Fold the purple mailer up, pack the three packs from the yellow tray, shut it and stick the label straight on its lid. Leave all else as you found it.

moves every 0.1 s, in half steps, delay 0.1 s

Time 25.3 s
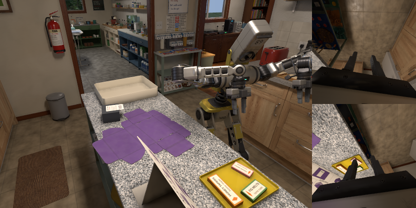C528 R607625455509594468596500527040e532583487 L708625482509594467596500526040e753574553

B529500495
B521500496
B512500498
hold
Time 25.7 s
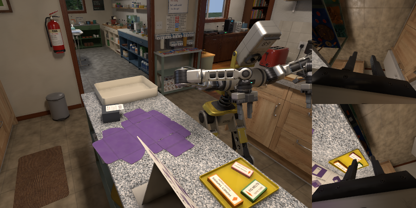C528 R608625445509594468597500526040e534583479 L710625472508594467597500525040e755574542

B501500496
B500500489
B500500480
B500500473
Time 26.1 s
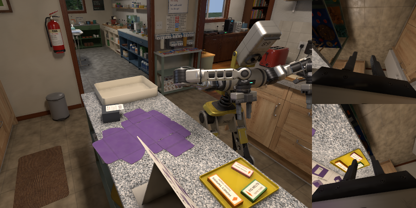C528 R605625447508594467597500523040e531583482 L707625470507594467598500522040e755574538

B501500466
R498500500 B501500459
L498500498 B500500452
B500500446
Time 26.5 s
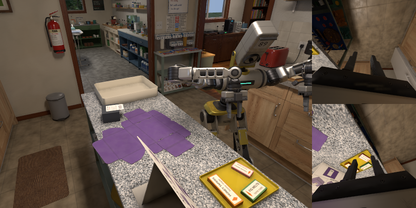C528 R592625451504594466599500510040e523583496 L696625461503594466599500510040e752574523

B500500440
B500500435
B500500431
R498500502 B500500427
